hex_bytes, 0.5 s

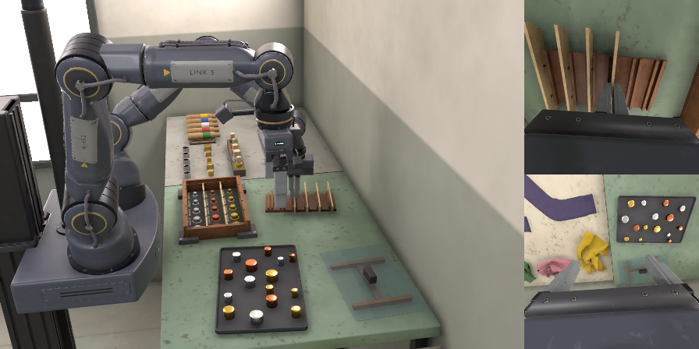R 10 476 955, 0 100 0, -13 0 99, 110. L 73 805 1556, 0 100 0, -100 0 2, 3. Base. Camera 840, -1 43 90, 100 3 0

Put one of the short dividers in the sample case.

8008008008008008000008478725137FE7FF8C5FF9800800800
